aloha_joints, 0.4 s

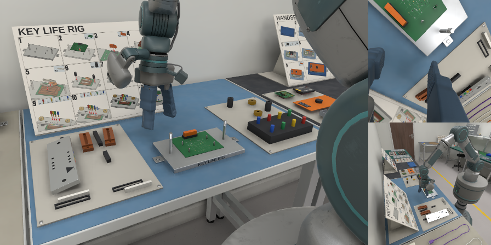R joints -18 43 97 11 47 -41, 548 202 60, -14 11 -98, -76 63 17, 81. Torso joints 172. Base. Camera -105 198 396, 88 -11 -45, -12 -99 2
[-0.308, 0.742, 1.695, 0.198, 0.812, -0.718, 0.90, 0.172, 0.000, 0.000, 0.000]

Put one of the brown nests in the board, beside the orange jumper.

[-0.460, 0.839, 1.500, 0.134, 0.990, -1.086, 0.90, 0.172, 0.000, 0.000, 0.000]
